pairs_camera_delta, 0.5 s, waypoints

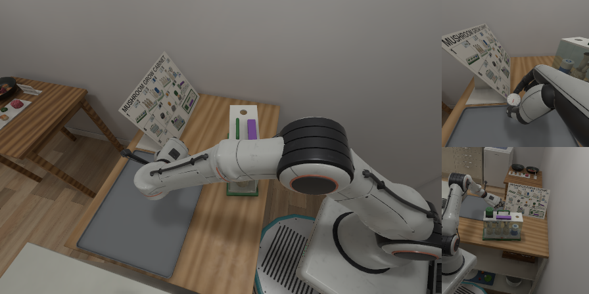R -234 32 827, -43 18 89, 57 -71 42, 20, tips 22 41 177, 22 102 178, 9 63 90, -14 59 80, -31 59 73. Base. Camera 791, -4 -57 -82

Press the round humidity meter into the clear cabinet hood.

position x=+32 y=-78 z=-90 rotation rx=+0.3 ry=+5.9 rz=+8.2 grip=-14 thumb thumb_x=+1 thumb_y=+14 thumb_z=-3 index index_x=+2 index_y=-15 index_z=-3 middle middle_x=+0 middle_y=+1 middle_z=-1 ring ring_x=+0 ring_y=+2 ring_z=-1 little little_x=+0 little_y=+1 little_z=-1 | base forward=+0 left=+0 turn_left=+0.0
